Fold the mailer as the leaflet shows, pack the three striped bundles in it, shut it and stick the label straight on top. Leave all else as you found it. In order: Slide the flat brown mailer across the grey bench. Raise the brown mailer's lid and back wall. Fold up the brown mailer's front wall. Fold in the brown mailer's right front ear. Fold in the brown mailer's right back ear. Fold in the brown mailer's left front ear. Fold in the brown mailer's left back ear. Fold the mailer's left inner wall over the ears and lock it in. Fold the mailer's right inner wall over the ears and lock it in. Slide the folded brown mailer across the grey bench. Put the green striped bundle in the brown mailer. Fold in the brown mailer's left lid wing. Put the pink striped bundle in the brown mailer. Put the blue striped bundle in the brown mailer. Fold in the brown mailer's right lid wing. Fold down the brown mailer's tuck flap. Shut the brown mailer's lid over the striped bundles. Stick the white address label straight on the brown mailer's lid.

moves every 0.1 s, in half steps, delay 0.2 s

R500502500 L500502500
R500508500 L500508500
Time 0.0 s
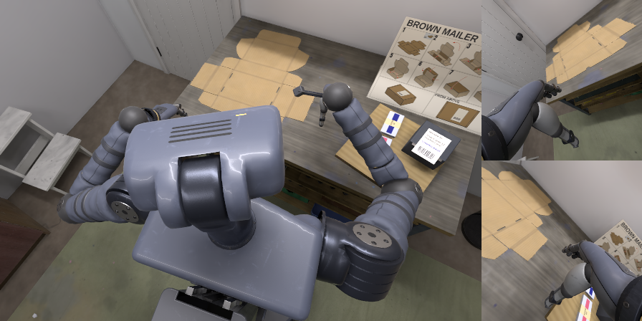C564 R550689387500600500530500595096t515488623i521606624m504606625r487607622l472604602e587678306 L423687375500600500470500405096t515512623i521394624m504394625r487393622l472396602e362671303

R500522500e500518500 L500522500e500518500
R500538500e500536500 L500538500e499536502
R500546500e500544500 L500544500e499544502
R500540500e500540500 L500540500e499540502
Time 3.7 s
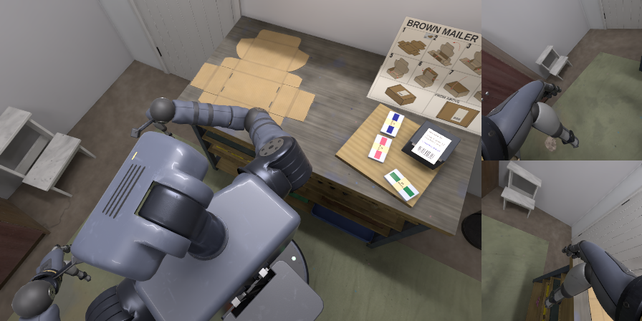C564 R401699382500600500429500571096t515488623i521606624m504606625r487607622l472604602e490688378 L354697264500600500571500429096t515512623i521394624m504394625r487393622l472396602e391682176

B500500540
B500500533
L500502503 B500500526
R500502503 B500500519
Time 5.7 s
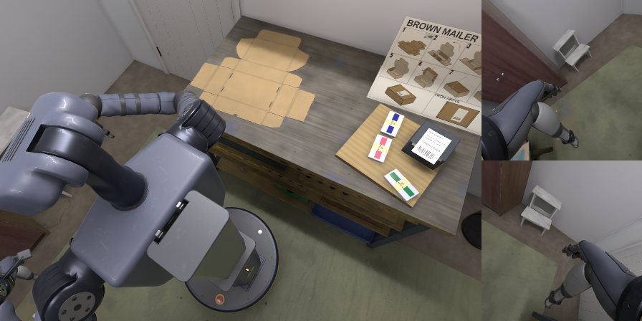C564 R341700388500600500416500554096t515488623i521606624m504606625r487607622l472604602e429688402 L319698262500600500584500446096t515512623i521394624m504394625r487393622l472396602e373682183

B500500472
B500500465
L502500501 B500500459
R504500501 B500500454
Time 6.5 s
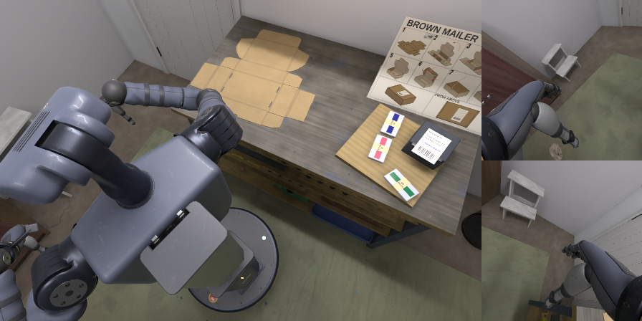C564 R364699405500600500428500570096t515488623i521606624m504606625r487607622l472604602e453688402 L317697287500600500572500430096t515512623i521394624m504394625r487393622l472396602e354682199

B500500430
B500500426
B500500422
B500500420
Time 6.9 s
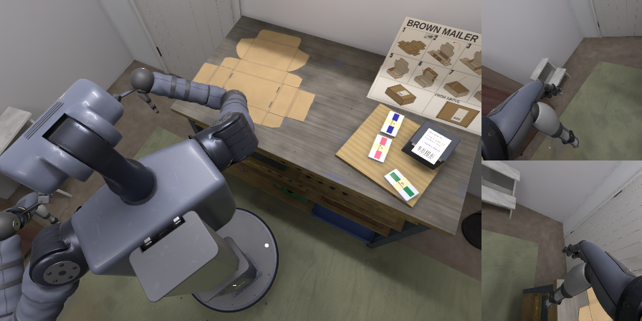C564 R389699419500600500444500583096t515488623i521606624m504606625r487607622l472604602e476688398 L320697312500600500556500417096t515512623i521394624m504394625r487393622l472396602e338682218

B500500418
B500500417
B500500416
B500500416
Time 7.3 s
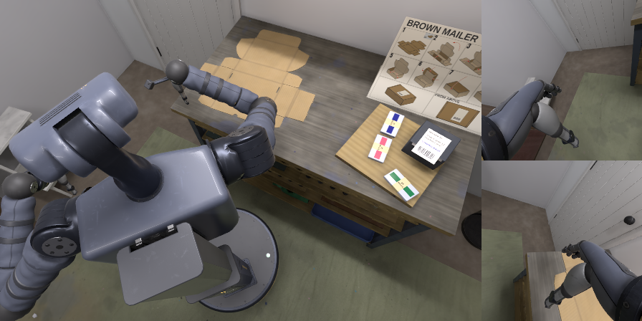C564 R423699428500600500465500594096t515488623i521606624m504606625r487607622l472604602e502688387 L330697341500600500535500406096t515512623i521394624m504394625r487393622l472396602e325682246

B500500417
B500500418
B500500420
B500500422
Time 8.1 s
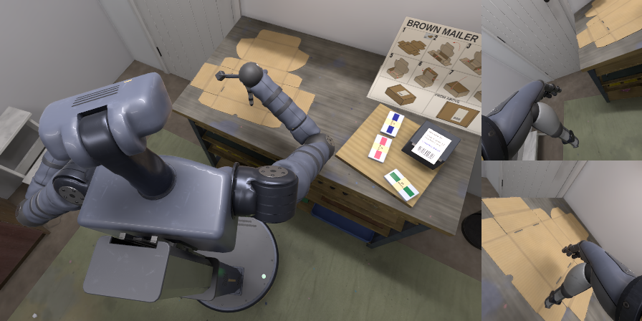C564 R493699420500600500514500599096t515488623i521606624m504606625r487607622l472604602e542688347 L370697388500600500486500401096t515512623i521394624m504394625r487393622l472396602e320682307

B500500442
B500500447
B500500453
B500500459
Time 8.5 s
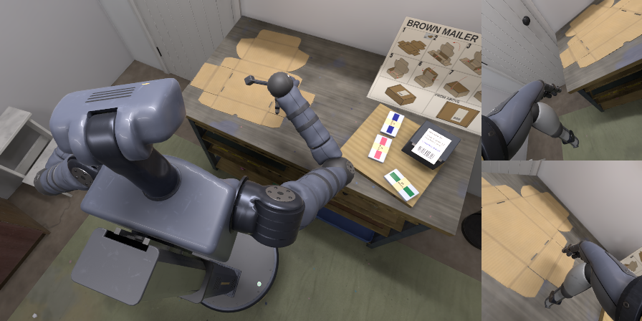C564 R518699408500600500533500594096t515488623i521606624m504606625r487607622l472604602e552688326 L391697401500600500467500406096t515512623i521394624m504394625r487393622l472396602e326682330

R497502500 L498502499 B500500465
B500500471
B500500478
B500500486
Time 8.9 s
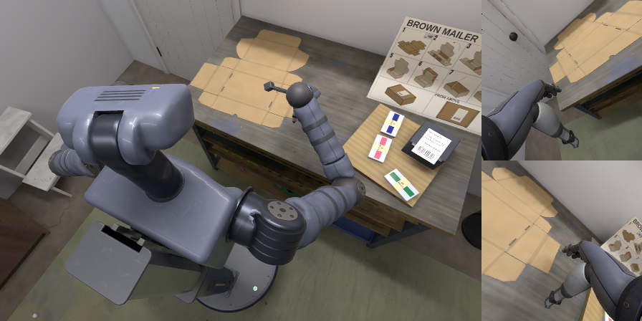C564 R533700397500600500545500589096t515488623i521606624m504606625r487607622l472604602e556688312 L406697406500600500455500411096t515512623i521394624m504394625r487393622l472396602e333682345

R499502502 L498502499 B500500493
hold
hold
hold
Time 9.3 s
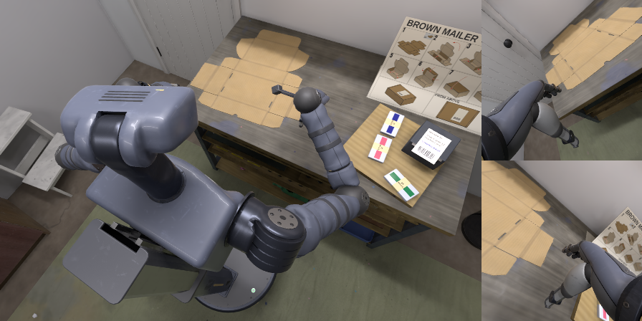C564 R538700393500600500550500587096t515488623i521606624m504606625r487607622l472604602e557688306 L412697408500600500451500413096t515512623i521394624m504394625r487393622l472396602e336682350

L500502500
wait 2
Rt505503501i500503499
Rt534524502i501513494m500508499r500503499
Rt557554489i503522488m500522494r499512496l498504497
Rt551579468i505531477m500535486r497524488l494507495
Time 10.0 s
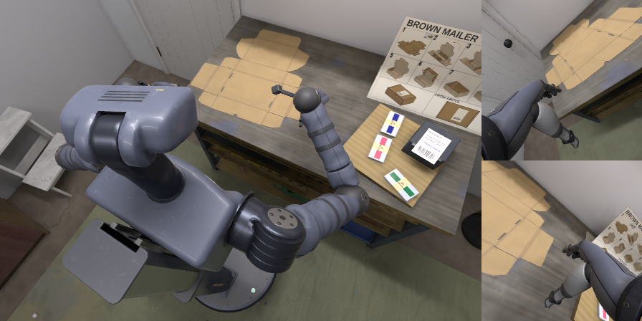C564 R538700393500600500549500587096t516489623i521606624m504606625r487607622l472604602e557688307 L412697408500600500451500413096t515512623i521394624m504394625r487393622l472396602e336682350

Rt513586454i504523481m500531484r496527484l491513489
Rt485564462m501520487l491515486
Rt479535477i501506493m501511490r498510492l494511489
Rt487512494m500507493r499508492
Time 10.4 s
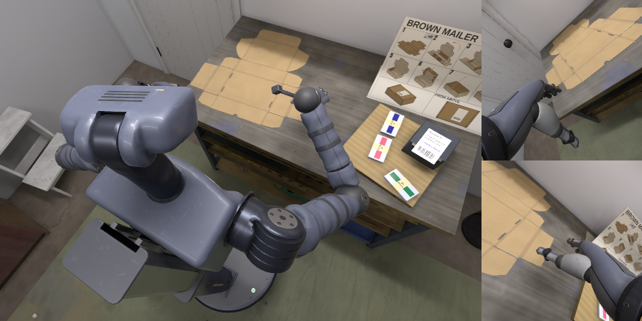C564 R538700393500600500549500587054t578569596i525635606m504641613r485630611l467610599e557688307 L412697408500600500451500413096t515512623i521394624m504394625r487393622l472396602e336682350

Rt493503500i501504495m500504496r499506493l498504496
Rt496501500l498505494 Lt505497501i500497499m500499500
Rt500500499 Lt534476501i501487494m500492499r500497499
Rt499501500i500504496 Lt556446489i503478488m500478495r499488496l498496497
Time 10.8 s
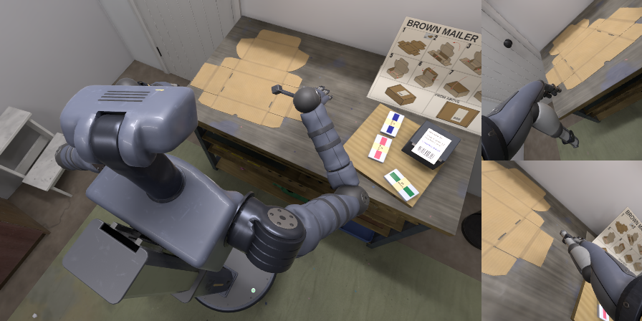C564 R538699393500600500549500587028t558603575i526639603m504654602r483643599l461619591e557688307 L412697408500600500451500413096t515512623i521394624m504394625r487393622l472396602e336682350

Rt498501500 Lt551421468i505469477m500465486r497476488l494493495
Rt499501500i500503496 Lt514414454i504475480m500469484r496473484l491487489
Ri500503496 Lt485436462m500482487l491485486
Li501494494m500490491r498490492l494489489
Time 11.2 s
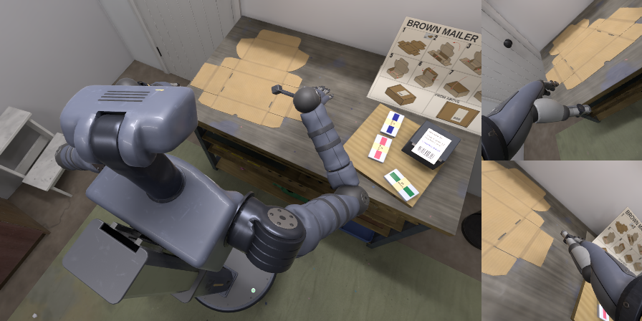C564 R538700393500600500549500587028t556604574i526641600m504654602r482644597l460621588e557688307 L412697408500600500451500413075t573461613i524372612m504370620r486380617l470394601e336682350

Ri501503496 Lt487489495i501497496m501493493r499492492
Rt499500500 Lt493497500i501497496r499494493l498496496
R491510509502492501500 L511512515502508497500t496498499m500498498l498495494
R476522522506480502500 L529530541503522492500i500499499l499496495
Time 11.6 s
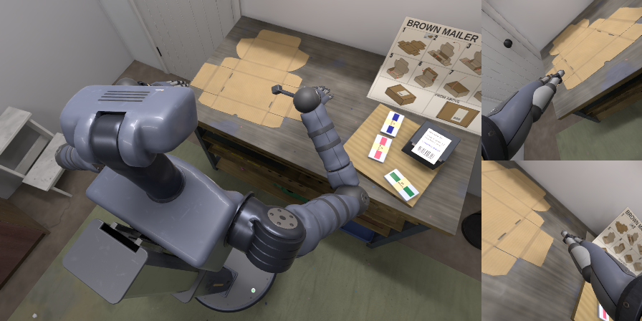C564 R538700393500600500549500587029t556604574i526641600m504654602r482645597l460621588e557688307 L412697408500600500451500413030t559398575i526358599m504349604r483359602l462382591e336682350

R466532532510470503500l501500500 L544542559504530488500
R463534537510468503500 L548546567505532486500
R463534537510468503500 L548544567507534488500
R464534536512466504500l499500500 L548544567508534486500
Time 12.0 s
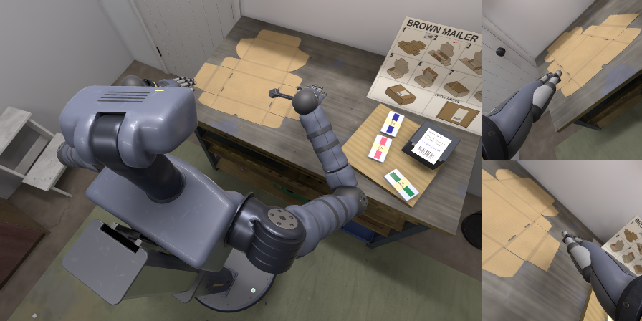C564 R534703397499600504537497593028t555604574i527641600m504654602r482645597l460621588e556690306 L417702416505600501439504421030t555396574i527356597m504347602r482355597l461380588e337682353

R464534536512466504500l499503496 L548546567506532485500
R464532536512468504500 L548546567506532485500e549528545
R466532537512468504500 L549544568508534486500e560536544
R464534536512468504500 L549546568508534486500e570536546
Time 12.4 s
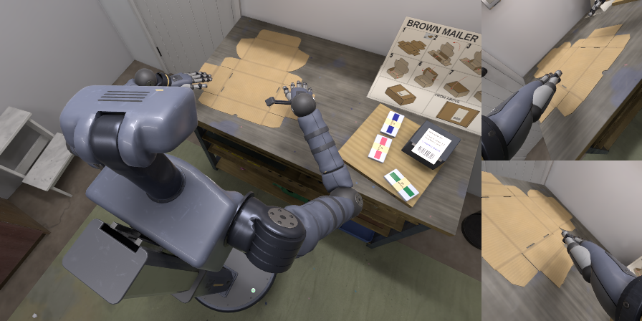C564 R525710406495599511513490599028t555604574i527641600m504654602r482645597l461620589e554692306 L428712430515599503422513438030t555396574i527356597m504347602r482355597l461380589e343683364

R464534536510468503500 L549546568505532486500e579534548
R466534537510468503500 L549546565505532486500
R464532538512468504500 L549544565508534486500
R466532537512468504500 L548546567508534486500
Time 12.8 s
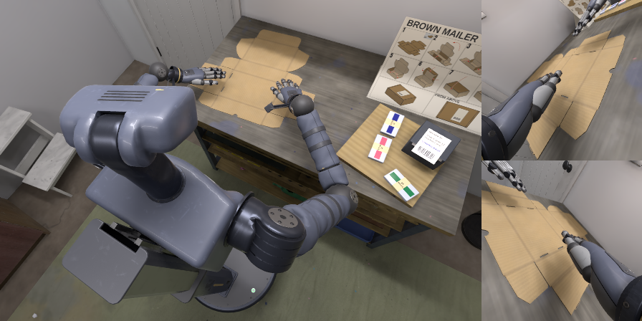C564 R517717414489598517489482598028t555604574i527641600m504654602r482645597l461621588e551693308 L439722445525597501411524460030t555396574i527356597m504347602r482355597l461380589e358690374

R464534536512468504500 L537536552505524489500
R466534537510468503500 L518518523504510495500
R462532534512468501500 L502506504502502501500
R462530534513466502500
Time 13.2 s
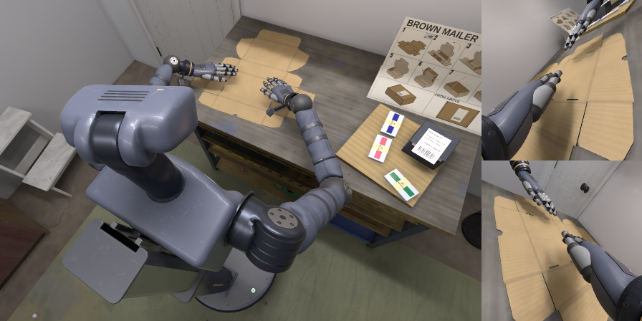C564 R509724423482596521466474590028t555604574i527641600m504654602r482645597l461621588e548692314 L449730458535594498408534483030t555396574i527356597m504347602r482355597l461380589e379692386

R473526527510474503500
R488514513504488501500
hold
hold
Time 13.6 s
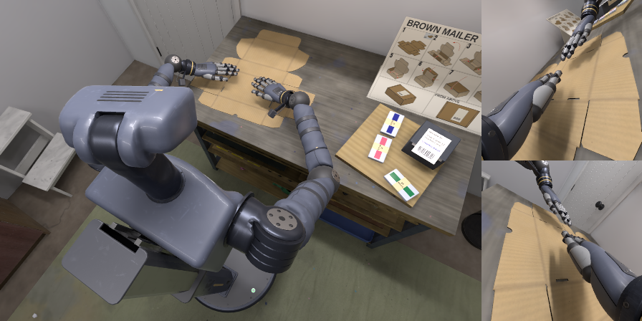C564 R501730430475594524447466578028t555604574i527641600m504654602r482645597l461621588e540691323 L449731459535594498407534484030t555396574i527356597m504347602r482355597l461380589e380692387

hold
hold
hold
R502504501 L500504500
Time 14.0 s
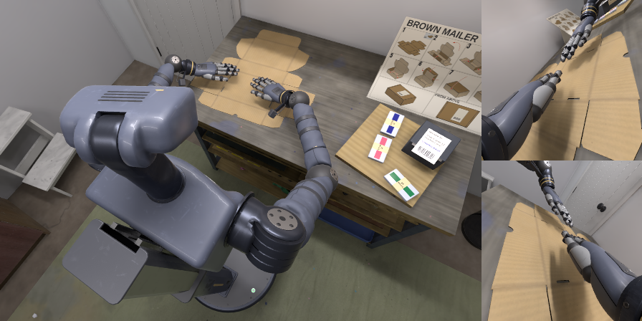C564 R501730430475594524446466577028t555604574i527641600m504654602r482645597l461621588e540691324 L450730459534594498407534484030t555396574i527356597m504347602r482355597l461380589e380692387

hold
R500502500
hold
hold
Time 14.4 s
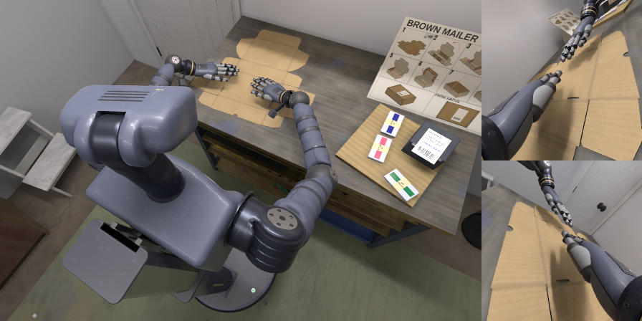C564 R501731430475594524446466577028t555604574i527641600m504654602r482645597l461621588e539691324 L449731459534594498407534484030t555396574i527356597m504347602r482355597l461380589e380692387

R500524500 L500522500
R500544500 L500542500
R500550500 L502548501
R502544501 L502542501
R500536500 L500534500
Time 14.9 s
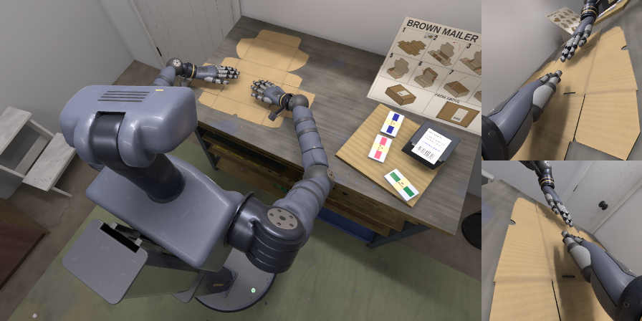C564 R501737430475594524446466577028t555604574i527641600m504654602r482645597l461621588e537692324 L449736459535594498407534484030t555396574i527356597m504347602r482355597l461380589e381693387

R500528493 L500526493
R503522465i500502498r500499502 L502520467500502500500r500500501l499498497
R504518434496502499500i500501498r500499502l499501498 L505516439m501501501l500498497
R505516412i501501499r501498503e552526419 L506512418i500501501l501499498
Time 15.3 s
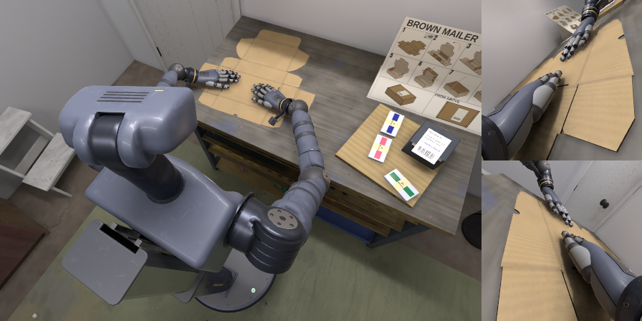C564 R501742430474593525447464577030t555604574i526643598m504655600r482646595l460622586e534694324 L450742458536593499408535484030t555396574i527356597m503345601r481354596l460378587e384695386

R507514406i501500499m501497503l501497503 L508510412498504503500i500501501r502503503l501499498
R507514409496500499500m501496504r502496505l501500499 L509510413498506503500i501501500m503503503r502504504l501499498
R505514412496502499500i502500499l501500499 L509510417i501500499m503503504r503503503l501499498
R505516409r502496505l501500498 L507510416499506504500i501500500m503503504l501499498
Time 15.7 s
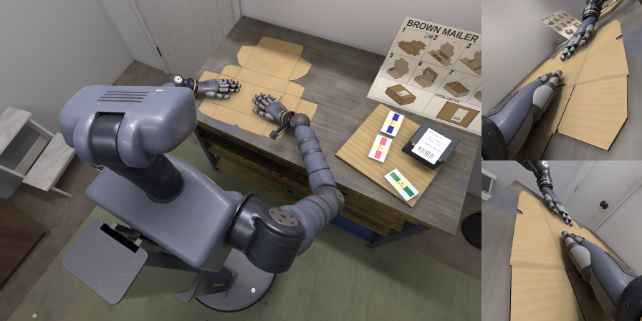C564 R502742414475593526448465577031t555604574i526644596m504656599r481647595l460623586e544699309 L451742443537593499408536484031t555396574i526356597m503345600r481354596l459377585e374700375

R505516409496500499500i502500498l501500498 L508510414m503504504l501500497
R503516408496500499500i502500498m501496504r502495505l500500497 L505510415496506505500m503503504r503503504l501499497
R502514410496500499500i502501497l500501496 L505510415496506505500m503504505r503504504
R503514411496500499500i502502496 L507510416499506504500m504505505r503504505l500501500
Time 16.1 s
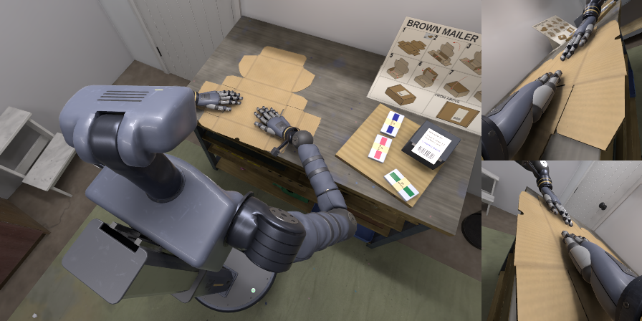C564 R503742396475593527449464578031t555604574i526644596m504655599r482647595l460623585e550701292 L453742426537593499408536485031t555396574i527356596m503345600r481354595l460377584e366703365

R505512409496500499500i501500499m502494507r503494506l500500499 L508508414499508504500i500501501m504506506r503505506l500502503
R505512409496500499500i499499502r503495506l500499503 L507510413
R503512411496500499500i498498504m503494508 L505510415l500501502
R503512411m503495506r502495506l500498504 L505510415496506505500m505505506r504505505
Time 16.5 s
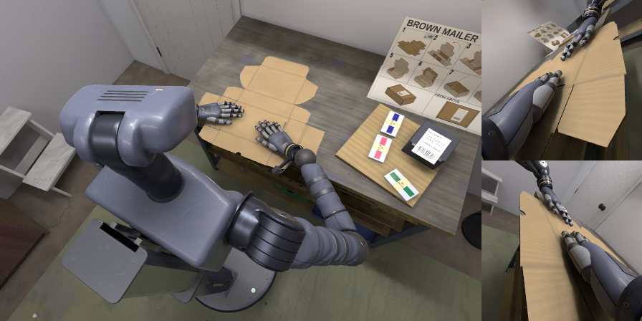C564 R504742381475593527450464579032t555604574i528646593m503656598r482647594l460624582e555700275 L454742412537593499408536487031t555396574i527356596m503345600r482354596l461378584e359703356

R503512411494500498500m503494507r502494507 L507510413496508505500r504505506l499500501
R503512411i500499501m503493508r502493508l500499501 L507510413498508506500
R503512415496500499500m503492509l500499501 L507506419m505506506r504505506
R501512444r502493508 L506488445l499500500
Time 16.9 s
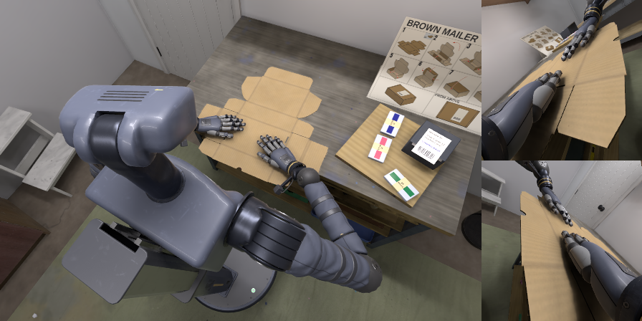C564 R505742361476593528452464580031t555604574i527645596m504655599r482647595l460623585e558695259 L455742393537593498408536488030t555396574i527356597m504346601r482354596l460377585e354702346

Ri499499501m503492509r502493508l500499501 L501470481499506504500l500500499
R499514492r502493508 L497476535500510503500m503504504r503503503
Rr502492508l500499501 L493494577503512500500m498497497r498498497
Rm503492508l500500501 L491502593501512498500m496495495r497496496
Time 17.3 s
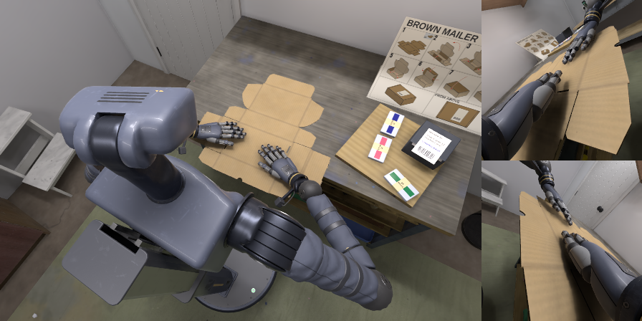C564 R506742353476593529452463580030t555604574i527644597m504654601r483646597l460622585e560690250 L456738386535593497407535490027t555396574i527357597m508351606r486359602l460378585e351701342

L490502595502512497500r497496496
Rr501493508 L490504595502510497500
Rl500500499 L491504593502510497500
L491504593504510498500
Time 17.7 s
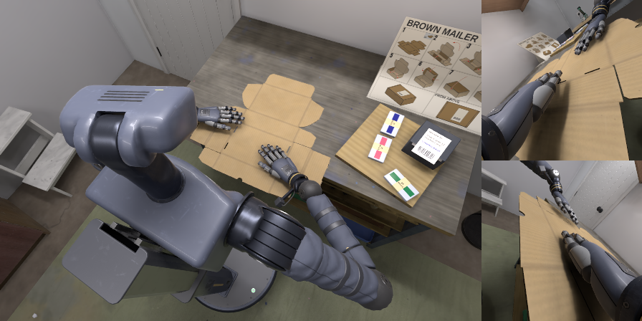C564 R505742353476593529452463580029t555604574i526643597m505654602r483645597l460623586e560690250 L454738406537593495407537499029t555396574i527357597m505347602r483355598l460378585e355700356

Rr501493507l500501499 L491504593504510498500
Rm502492508r501494507 L491504593504510498500
L490504595504510498500
Rr501494506l500499501 L490504595502510497500
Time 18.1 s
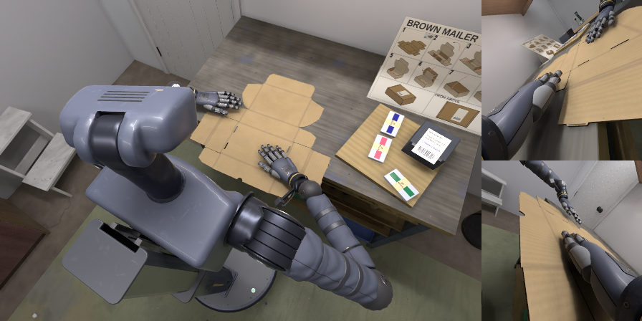C564 R505742353476593529453462580029t555604574i526643597m505654602r483645597l460623585e560690250 L452738424538592494408539506030t555396574i527357597m505347602r483355598l460378585e365700369

Rr500493507 L492504588502508497500
R499514492491498499500r500494506 L495504554503504500500
Rr500493507 L497504518502502501500
hold
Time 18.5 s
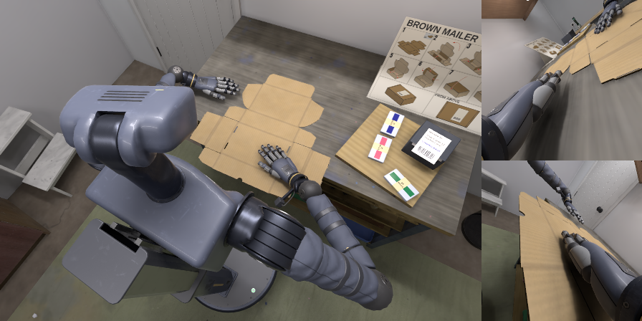C564 R505742353476593529453462580029t555604574i526643597m505653602r483645597l460623585e560690250 L450738445541591493410541515030t555396574i527357597m505347602r482355598l460378585e379696383

hold
hold
R500516493r501493507e481518491
Re461534482
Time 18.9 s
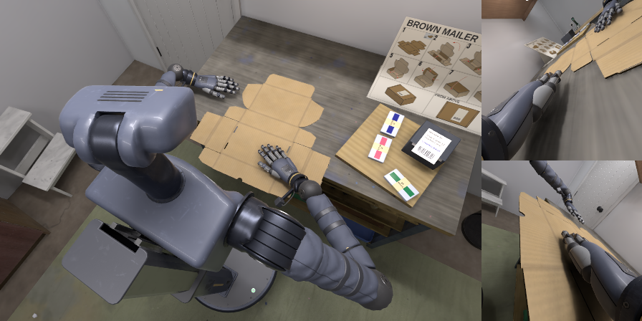C564 R505742353475593529453463580029t555604574i526643597m504653602r482645597l460623585e560690250 L450738446540591493410541516030t555396574i527357597m505347602r482355598l460378585e380694385

Rm502492509e448540479
Re443542480
Re436544483
Rm502492508e429546485
